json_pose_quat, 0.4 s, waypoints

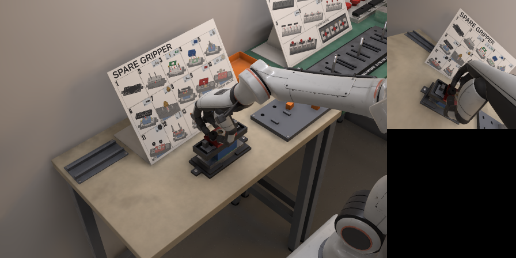R 504 87 92, 1 0 -100, 100 2 1, 16, tips 22 40 154, 27 91 157, 9 63 99, -14 59 88, -30 58 79. Base. Camera -168 690 942, 58 -46 -67, -65 -76 -4
{"arm": {"position": [0.504, 0.087, 0.092], "rotation": [0.004, 0.699, 0.715, 0.002], "gripper": 0.016, "thumb": [0.022, 0.040, 0.154], "index": [0.027, 0.091, 0.157], "middle": [0.009, 0.063, 0.099], "ring": [-0.014, 0.059, 0.088], "little": [-0.030, 0.058, 0.079]}, "base": [0.000, 0.000, 0.000]}

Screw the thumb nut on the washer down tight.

{"arm": {"rotation": [0.008, 0.696, 0.718, 0.004], "gripper": 0.003, "thumb": [0.010, 0.049, 0.154], "index": [0.040, 0.081, 0.156], "middle": [0.009, 0.063, 0.097], "ring": [-0.014, 0.059, 0.087]}}
